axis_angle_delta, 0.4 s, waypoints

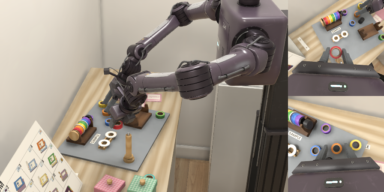R 569 -252 55, 54 7 -84, 14 -99 0, 55. L 522 69 175, 30 -45 -84, -83 -55 -1, 40. Base. Camera 518 1576 1171, -5 -86 -50, -100 6 1

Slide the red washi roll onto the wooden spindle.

right position: 0.0 0.0 0.0; rotation: -0.47 -0.04 0.88 0.3
left position: -4.2 1.8 -0.8; rotation: -0.11 0.17 0.98 1.2; gripper: 3.7
base: 0.0 0.0 0.0
